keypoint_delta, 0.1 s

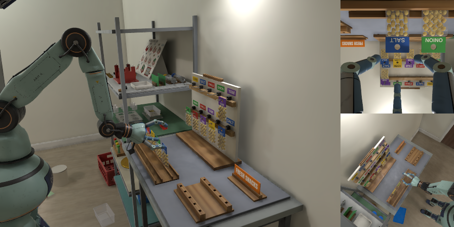R -62 472 1080, 86 38 34, -14 -46 88, 89, tips 0 -49 147, 43 25 147, -51 30 147. Base. Camera 636, -1 31 95, 100 4 0

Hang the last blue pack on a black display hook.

R501504501501502495501497502t500500500i500500500m500500500
